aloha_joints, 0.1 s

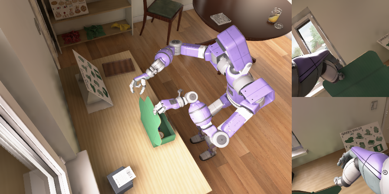R joints 98 53 -62 102 45 -60 101, 661 -190 235, 39 57 -72, 82 -58 -2, 35, tips 15 22 124, 24 72 125, 6 72 125, -10 40 66. L joints 86 22 -55 115 -8 -84 58, 622 28 284, 69 -1 -73, -73 0 -69, 0, tips 15 -42 124, 23 -55 125, 6 -55 126, -10 -41 59. Torso joints 389. Base. Camera 969 649 1377, -24 -55 -80, -93 37 3
[1.497, 0.386, -0.957, 2.013, -0.133, -1.458, 1.019, 0.00, 0.015, -0.042, 0.124, 0.023, -0.055, 0.125, 0.006, -0.055, 0.126, -0.010, -0.041, 0.059, 1.706, 0.926, -1.077, 1.779, 0.788, -1.041, 1.769, 0.37, 0.015, 0.022, 0.124, 0.024, 0.072, 0.125, 0.006, 0.072, 0.125, -0.010, 0.040, 0.066, 0.389, 0.000, 0.000, 0.000]

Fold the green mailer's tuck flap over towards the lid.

[1.395, 0.423, -1.030, 2.057, -0.361, -1.388, 1.114, 0.00, 0.018, -0.065, 0.113, 0.021, -0.043, 0.121, 0.005, -0.040, 0.118, -0.010, -0.041, 0.057, 1.708, 0.922, -1.078, 1.771, 0.789, -1.041, 1.765, 0.37, 0.015, 0.022, 0.124, 0.024, 0.072, 0.126, 0.006, 0.072, 0.125, -0.010, 0.040, 0.067, 0.389, 0.000, 0.000, 0.000]
